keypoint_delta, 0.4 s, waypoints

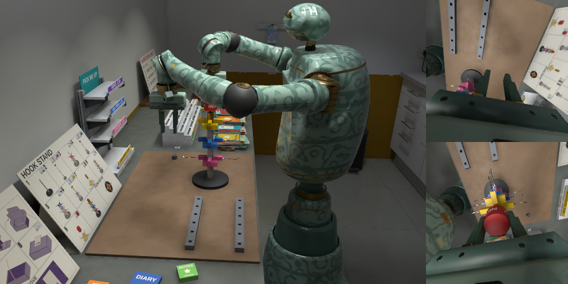R -8 414 1379, 0 100 0, -100 -1 7, 46. L -142 437 1169, -1 100 -1, -100 -1 7, 30. Base. Camera 1549, 0 38 92, 100 0 0

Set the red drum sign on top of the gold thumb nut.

R499504501492500499512500497 L500500500 B500500500
